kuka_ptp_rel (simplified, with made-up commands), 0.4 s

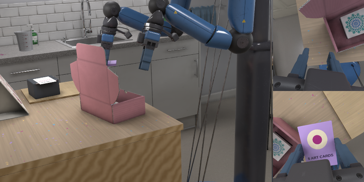R joints -10 10 106 -5 -104 22, 521 -152 168, 20 -5 -98, -22 -98 0, 72. L joints -15 -6 129 -14 -105 0, 432 181 201, 34 16 -93, -12 -97 -21, 45. Torso joints 829. Base. Camera 757 1405 484, -22 -93 -28, -97 25 -5

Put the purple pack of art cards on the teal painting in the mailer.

R: PTP_REL {A1 0.10, A2 0.04, A3 -0.10, A4 0.06, A5 0.06, A6 -0.07}
R: GRIP(64.0)
L: PTP_REL {A1 -0.10, A2 0.09, A3 -0.11, A4 -0.06, A5 -0.03, A6 0.07}
SET_base({forward -1.7, left 23.7, turn_left -1.43})
